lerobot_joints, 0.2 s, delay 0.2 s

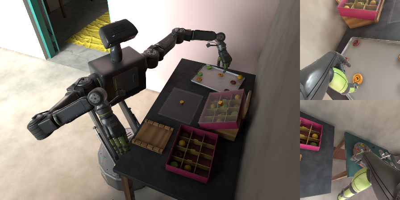R joints 98 64 -63 123 -100 97 -124, 422 -249 238, 0 0 -100, 100 0 0, 96, tips 15 -12 123, 21 106 124, 4 106 125, -13 107 122, -28 104 102. L joints 81 110 -88 61 131 -71 -71, 228 717 67, 1 -1 -100, -97 26 -1, 33, tips 15 -14 124, 15 -79 125, 6 -44 74, -10 -40 66, -21 -39 59. Torso joints 330. Base. Camera 985 -504 1053, -58 44 -69, 61 79 -2
{"right_j1.pos": 98.1, "right_j2.pos": 63.6, "right_j3.pos": -63.2, "right_j4.pos": 122.9, "right_j5.pos": -100.1, "right_j6.pos": 97.1, "right_j7.pos": -124.1, "right_grip.pos": 100, "right_thumb_x.pos": 14.9, "right_thumb_y.pos": -12.0, "right_thumb_z.pos": 123.1, "right_index_x.pos": 21.1, "right_index_y.pos": 105.7, "right_index_z.pos": 124.2, "right_middle_x.pos": 3.9, "right_middle_y.pos": 106.3, "right_middle_z.pos": 125.3, "right_ring_x.pos": -12.5, "right_ring_y.pos": 106.7, "right_ring_z.pos": 121.6, "right_little_x.pos": -28.1, "right_little_y.pos": 104.4, "right_little_z.pos": 102.2, "left_j1.pos": 80.9, "left_j2.pos": 109.7, "left_j3.pos": -88.0, "left_j4.pos": 60.9, "left_j5.pos": 131.3, "left_j6.pos": -71.1, "left_j7.pos": -71.2, "left_grip.pos": 34, "left_thumb_x.pos": 14.8, "left_thumb_y.pos": -13.7, "left_thumb_z.pos": 124.4, "left_index_x.pos": 15.0, "left_index_y.pos": -79.5, "left_index_z.pos": 125.4, "left_middle_x.pos": 5.8, "left_middle_y.pos": -43.5, "left_middle_z.pos": 73.9, "left_ring_x.pos": -9.6, "left_ring_y.pos": -40.3, "left_ring_z.pos": 65.6, "left_little_x.pos": -21.4, "left_little_y.pos": -38.9, "left_little_z.pos": 59.4, "t1.pos": 330.1, "forward.pos": 0.0, "left.pos": 0.0, "turn_left.pos": 0.0}

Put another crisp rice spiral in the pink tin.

{"right_j1.pos": 98.1, "right_j2.pos": 63.6, "right_j3.pos": -63.2, "right_j4.pos": 122.9, "right_j5.pos": -100.1, "right_j6.pos": 97.1, "right_j7.pos": -124.2, "right_grip.pos": 100, "right_thumb_x.pos": 14.9, "right_thumb_y.pos": -12.0, "right_thumb_z.pos": 123.1, "right_index_x.pos": 21.1, "right_index_y.pos": 105.6, "right_index_z.pos": 124.3, "right_middle_x.pos": 3.9, "right_middle_y.pos": 106.3, "right_middle_z.pos": 125.3, "right_ring_x.pos": -12.6, "right_ring_y.pos": 106.7, "right_ring_z.pos": 121.6, "right_little_x.pos": -28.2, "right_little_y.pos": 104.3, "right_little_z.pos": 102.2, "left_j1.pos": 82.0, "left_j2.pos": 108.2, "left_j3.pos": -91.7, "left_j4.pos": 56.6, "left_j5.pos": 133.3, "left_j6.pos": -70.9, "left_j7.pos": -75.0, "left_grip.pos": 34, "left_thumb_x.pos": 14.8, "left_thumb_y.pos": -13.7, "left_thumb_z.pos": 124.4, "left_index_x.pos": 15.0, "left_index_y.pos": -79.6, "left_index_z.pos": 125.4, "left_middle_x.pos": 5.8, "left_middle_y.pos": -43.4, "left_middle_z.pos": 73.5, "left_ring_x.pos": -9.7, "left_ring_y.pos": -40.6, "left_ring_z.pos": 65.0, "left_little_x.pos": -21.2, "left_little_y.pos": -38.9, "left_little_z.pos": 59.4, "t1.pos": 330.1, "forward.pos": 0.0, "left.pos": -0.1, "turn_left.pos": 0.0}
